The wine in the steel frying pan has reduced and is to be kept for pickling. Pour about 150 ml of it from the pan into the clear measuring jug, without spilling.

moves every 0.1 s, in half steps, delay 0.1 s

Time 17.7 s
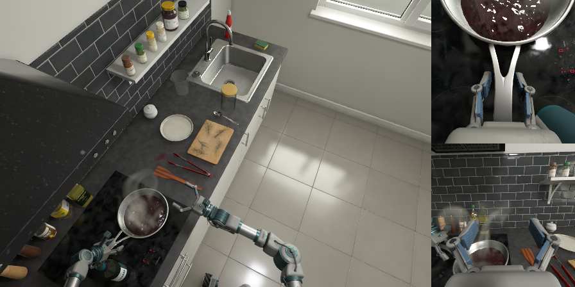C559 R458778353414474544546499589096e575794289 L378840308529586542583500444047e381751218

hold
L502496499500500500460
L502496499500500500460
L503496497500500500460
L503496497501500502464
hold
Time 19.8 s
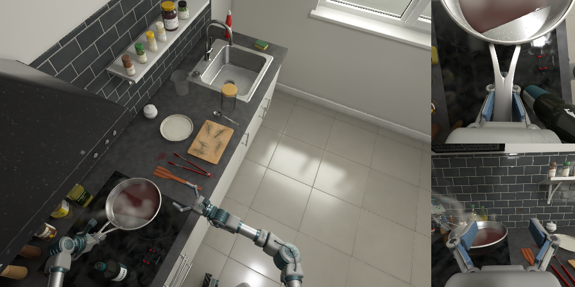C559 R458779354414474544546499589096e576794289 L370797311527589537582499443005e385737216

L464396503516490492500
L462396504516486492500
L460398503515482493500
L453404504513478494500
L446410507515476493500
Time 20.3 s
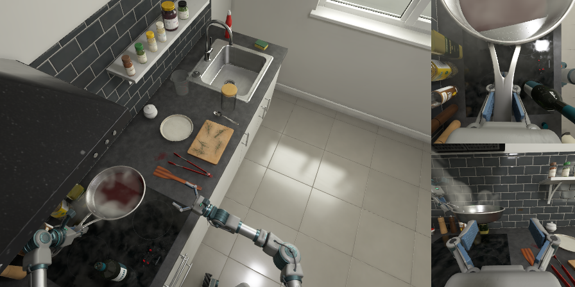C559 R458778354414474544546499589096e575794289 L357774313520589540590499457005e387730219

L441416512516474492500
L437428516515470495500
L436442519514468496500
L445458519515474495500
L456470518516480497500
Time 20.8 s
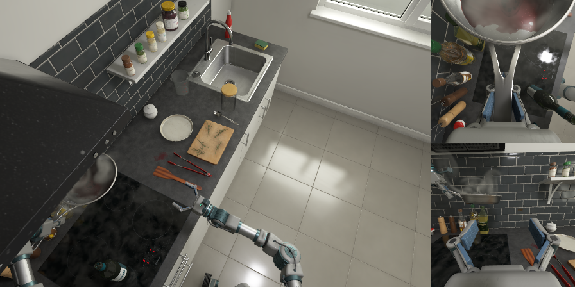C559 R458779354414474544546499589096e576794289 L342762319510589544598498480005e387726231

L471480513517488499500
L483484506515494500500
L496484500
L501484497
hold
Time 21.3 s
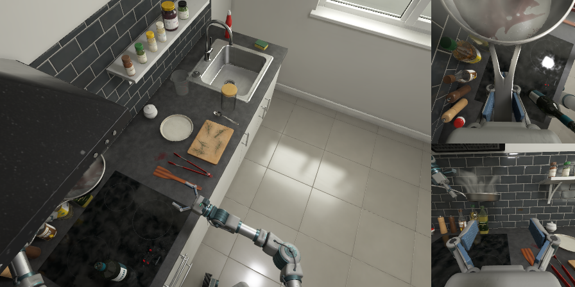C559 R458779354414474544546499589096e576794289 L337761322507589545599499486005e386727236

hold
L504486494
L504486494521500497500
L504486494523500498500
L504484494522498499500
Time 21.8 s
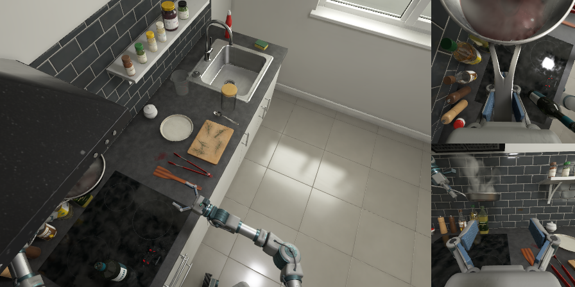C559 R458779354414474544546499589096e576794289 L337761322507587549599499486005e386728234

L504486494516500497500
hold
L505488497516500497500
hold
hold
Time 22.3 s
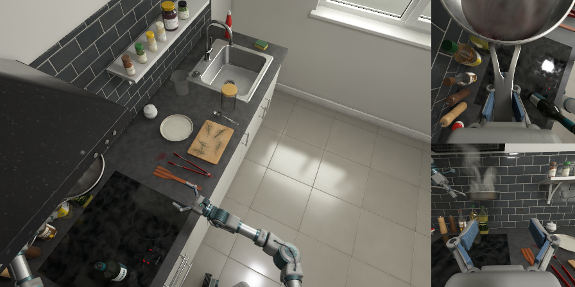C559 R458779354414474544546499589096e576794289 L337761322508587549599499487005e386728233

L504484494516502497500
hold
hold
hold
L504484494515500500500
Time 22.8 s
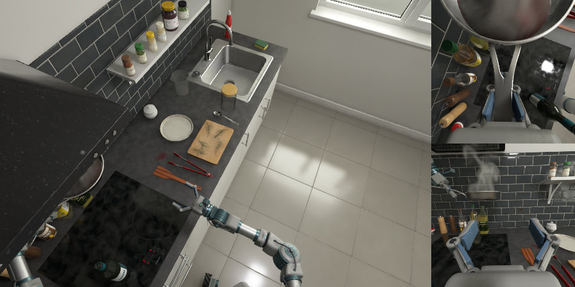C559 R458779354414474544546499589096e576794289 L337761322508586550599498486005e385728234

hold
L504486494
hold
hold
hold
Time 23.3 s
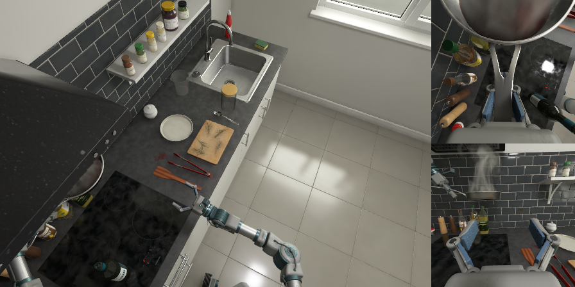C559 R458779354414474544546499589096e576794289 L337761322508586550599499486005e386728233

hold
hold
hold
hold
hold
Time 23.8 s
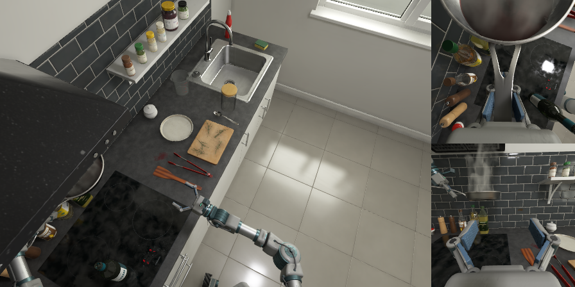C559 R458779354414474544546499589096e576794289 L337761322508586550599499486005e386728233

hold
hold
hold
hold
hold
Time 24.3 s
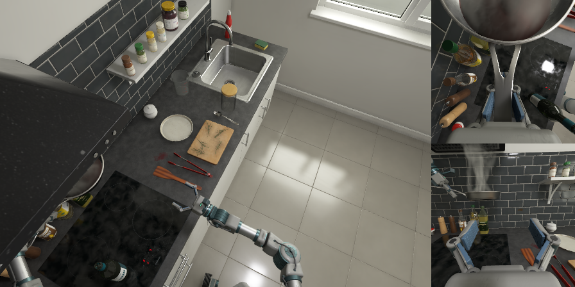C559 R458779354414474544546499589096e576794289 L337761322508586550599499486005e386728233

hold
hold
L505486496517500499500
hold
hold
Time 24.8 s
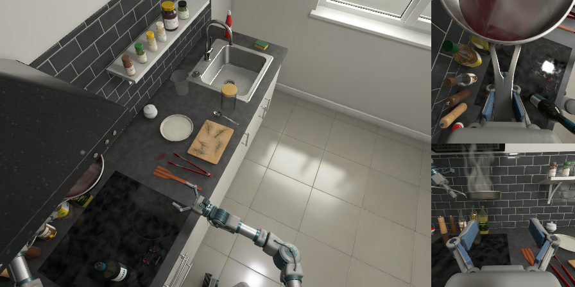C559 R458779354414474544546499589096e576794289 L337761322508585551599499486005e385729233

hold
B501500500
B503498501
B506497502
L506484495 B509495502
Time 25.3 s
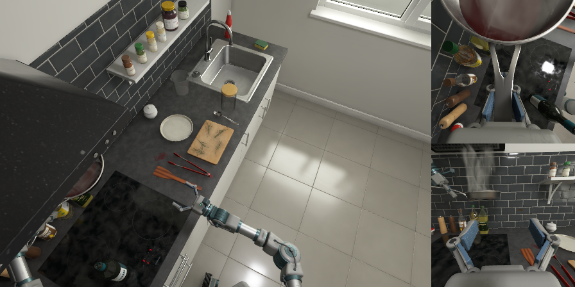C559 R458779355414474544545499589096e577794290 L337761322508586551599499487005e386729233

B513493503
B516491504
B520490505
B523488505
B526486506
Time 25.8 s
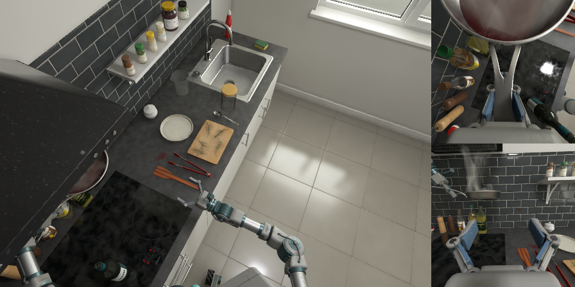C559 R465779362413474542544499590096e583794299 L344761328507586551599499488005e394728239

B529485507
B532484508
B535482509
B538480510
B540479510
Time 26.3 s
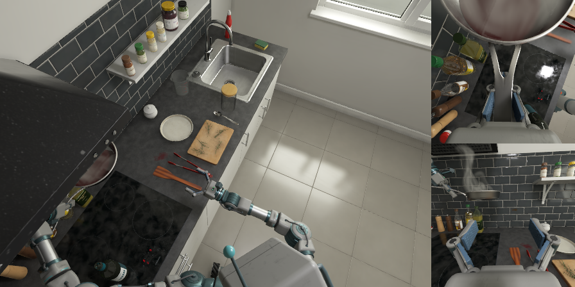C559 R474779376412474539541499591096e594794316 L354761337505586552600499492005e407728250

B543478510
L506486495 B546476511
B548475512
B550474512
B553473513
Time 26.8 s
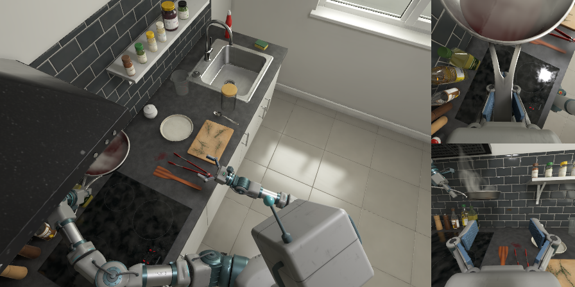C559 R485778393410474536537499593096e609794339 L367761350503586552600499495005e424728266

B555471514
B557471514
B559470514
B560469515
B562468515
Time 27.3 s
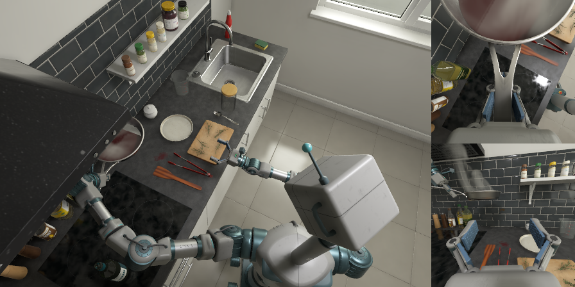C559 R499779417409474531532499595096e625794370 L384761368501585552600499501005e445728286

B563468515
B565467516
B566466516
L505486496513500500500 B567466516
B567466516
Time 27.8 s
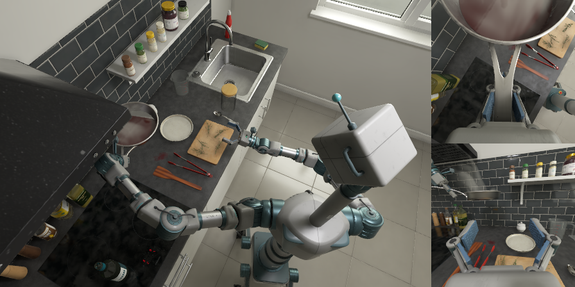C559 R515778448407474525526499597096e642794406 L403761391497586551600499507005e467728312

B568465517
B568465517
B568465517
B569465517
B569465517
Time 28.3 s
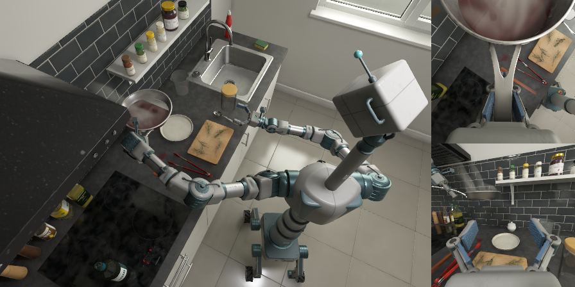C559 R527778475405474520521499598096e658794444 L419761412494586551599499513005e489728339

B568465517
B568465516
B568465516
B567466516
B565466516
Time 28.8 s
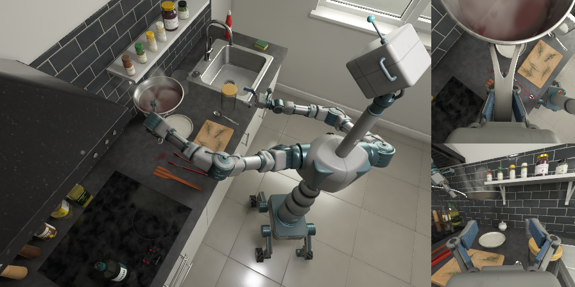C559 R539779506404474514514499599096e671794483 L434761436491586550598499519005e509728368

B564467516
B564467516
B563468515
B561469515
B559470515
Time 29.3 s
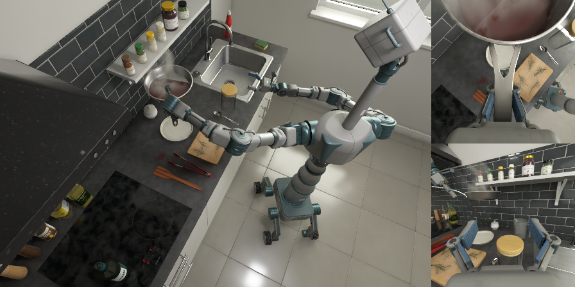C559 R548779538404474508508499600096e681794520 L449761462488586550597499525005e526729396

B557471514
B555471513
B553472513
B551474513
B549475512
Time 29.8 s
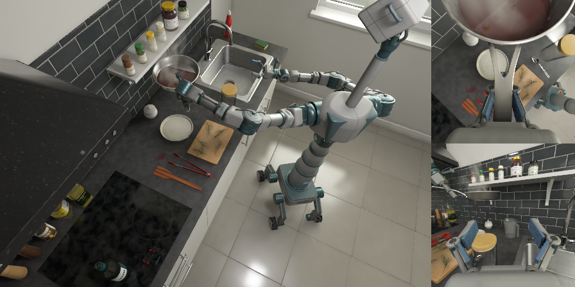C559 R554778563403474503503499600096e687794552 L459761482486586549595499530005e539729421

B546476511
B544477511
B541479510
B538480509
B535482508
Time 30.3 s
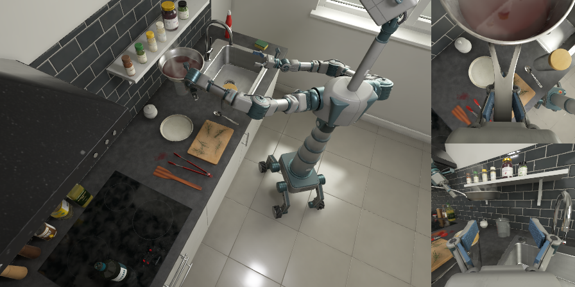C559 R558779583403474499499499600096e692794578 L465761499484586549594499534005e549729441

B533483508
B530484508
B527486507
B523488505
B520490505
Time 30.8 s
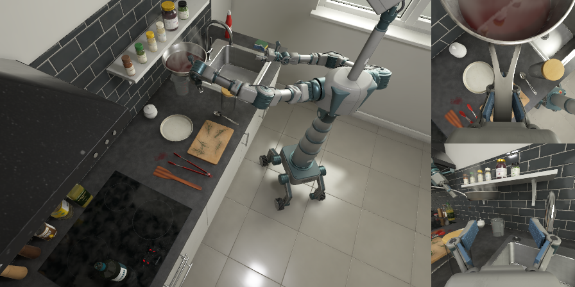C559 R560779596403474497497499600096e694794595 L470761510483586548593499536005e555729454

B517491504
B514493503
B510494503
B507496502
hold
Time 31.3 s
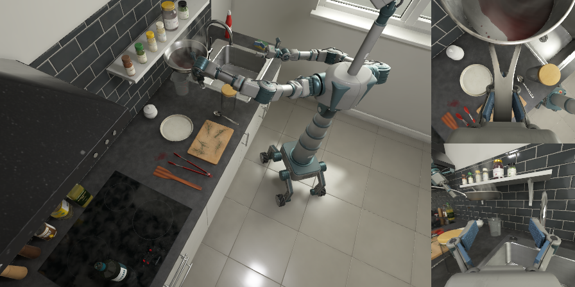C559 R561779602403474496496499600096e695794603 L471761514482586548593499537005e557728461

hold
hold
hold
hold
hold
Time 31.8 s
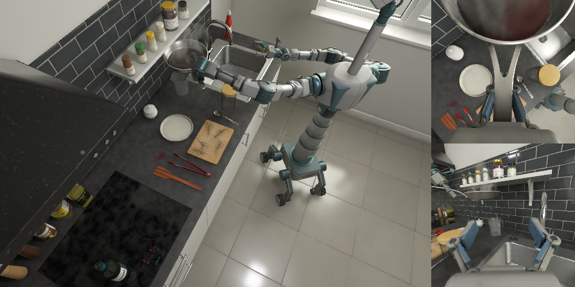C559 R560779601403474496496499600096e695794603 L471761513482586548593499537005e557729461

hold
hold
hold
hold
L509488496
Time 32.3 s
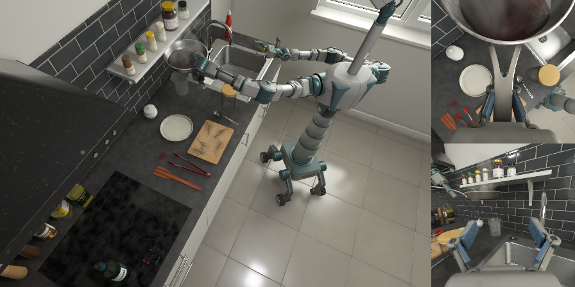C559 R561779601403474496496499600096e695794603 L471761514482586548593499537005e557728460

hold
L507486497
hold
hold
hold
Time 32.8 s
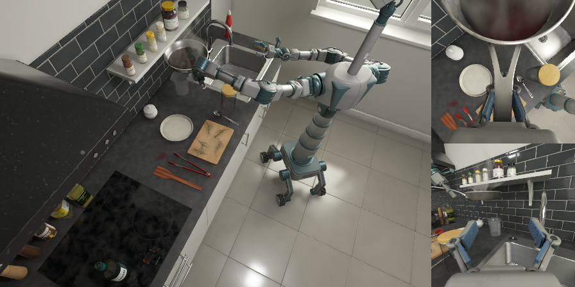C559 R561779601403474496496499600096e695794603 L471761513482586548593499537005e558728460

hold
hold
hold
hold
hold
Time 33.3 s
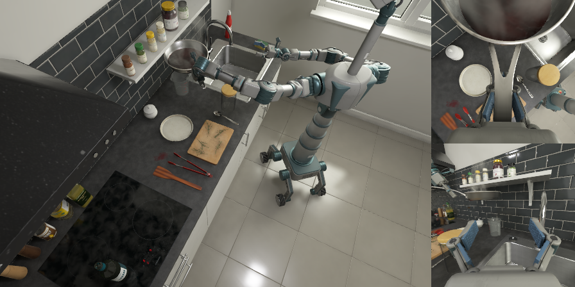C559 R561779601403474496496499600096e695794603 L471761513482586548593499537005e558728460

hold
hold
hold
L502492495511498506500
L498500490510498507500
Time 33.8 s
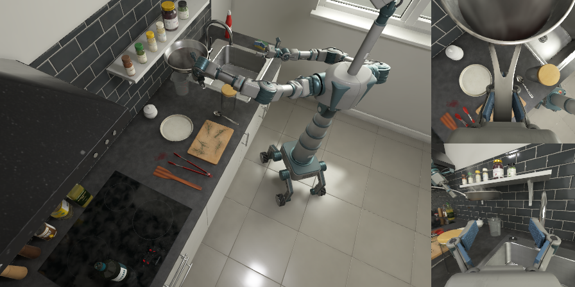C559 R561779601403474496496499600096e695794603 L471762513481586547593499538005e557728460

L492514482508496507500
L485522478505494506500
L478534471502492508500
L473544466500492509500
L471548465500490509500
